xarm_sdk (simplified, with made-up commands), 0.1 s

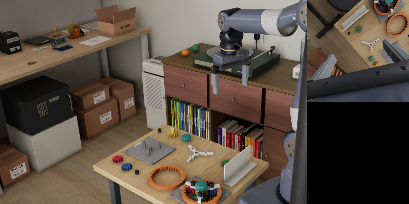R 398 17 1126, 0 0 -100, 0 100 0, 110. Base. Camera -603 786 1670, 82 -39 -43, -46 -89 -7
arm.set_servo_cartesian([398.2, 17.1, 1126.0, -179.9, -0.1, -180.0])
arm.set_gripper_position(850)
base.move(0.0, 0.0, 0.0)

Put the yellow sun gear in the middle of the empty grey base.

arm.set_servo_cartesian([398.1, 17.7, 1125.6, -180.0, 0.0, -180.0])
base.move(16.0, 0.4, 3.0)
